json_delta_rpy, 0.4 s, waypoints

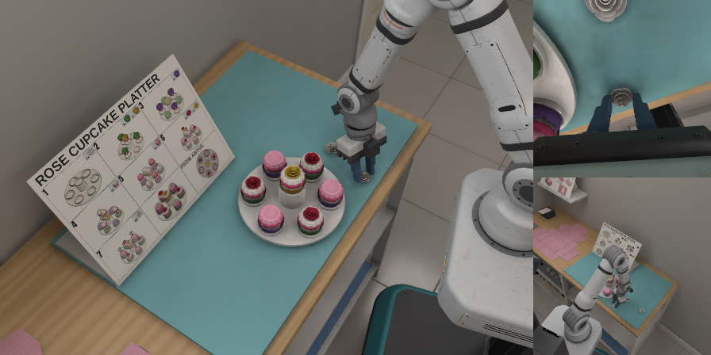R 380 -101 32, -22 15 -96, -58 -81 1, 29. Camera 325 736 1096, 20 -56 -80, -95 -32 -1

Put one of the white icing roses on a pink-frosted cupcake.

{"arm": {"position": {"x": 11.7, "y": 28.1, "z": 80.5}, "grip": 0.23}}
